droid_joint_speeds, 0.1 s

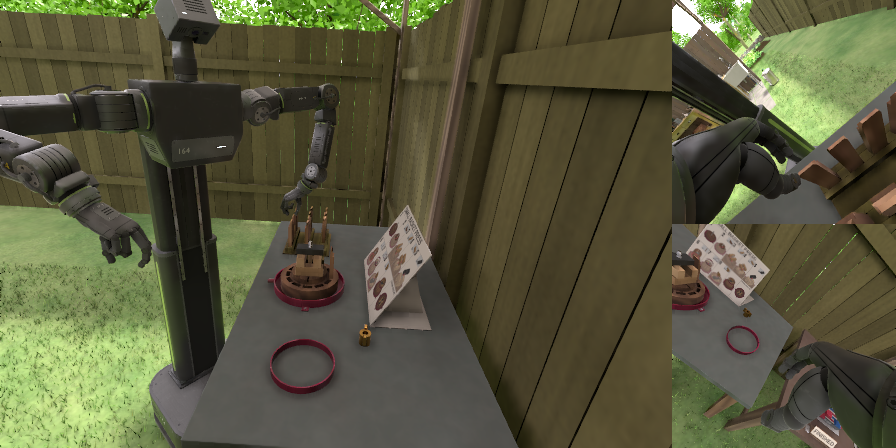R joints 93 90 -104 118 95 -44 -16, 433 -329 370, 0 0 -100, 76 65 1, 50, tips 13 8 105, 20 70 105, 5 71 105, -8 33 55, -17 32 50. L joints -19 102 -57 123 107 -37 -138, 76 375 185, 0 0 -100, 74 67 0, 21, tips 13 -23 104, 20 -56 105, 5 -56 105, -8 -34 55, -18 -33 50. Torso joints 923. Base. Camera 1120 -489 715, -62 68 -39, 72 69 5

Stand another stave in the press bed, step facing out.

[0.00, 0.00, 0.00, 0.00, 0.00, 0.00, 0.00, 0.38, 0.000, 0.000, 0.000, 0.000, 0.000, 0.000, 0.000, 0.000, 0.000, 0.000, 0.000, 0.000, 0.000, 0.000, 0.000, 0.00, -0.02, 0.02, 0.00, -0.02, -0.02, 0.03, 0.74, 0.000, 0.000, 0.000, 0.000, 0.000, 0.000, 0.000, 0.000, 0.000, 0.000, 0.000, 0.000, 0.000, 0.000, 0.000, 0.000, 0.000, 0.000, 0.00]
